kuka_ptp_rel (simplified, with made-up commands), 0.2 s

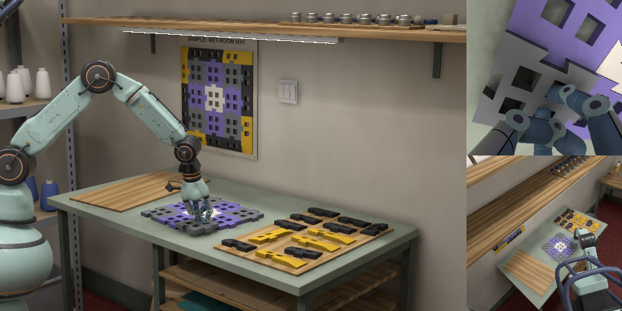R joints 43 32 97 23 38 -51, 403 -355 30, 18 0 -98, 97 -15 17, 20, tips 0 28 103, 12 4 148, -12 5 147. Torso joints 195. Base. Camera -1074 -1887 749, 71 66 -23, 68 -73 0

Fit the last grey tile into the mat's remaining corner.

PTP_REL {A1 -0.06, A2 0.51, A3 0.04, A4 0.26, A5 -0.53, A6 -0.29}
GRIP(5.0)
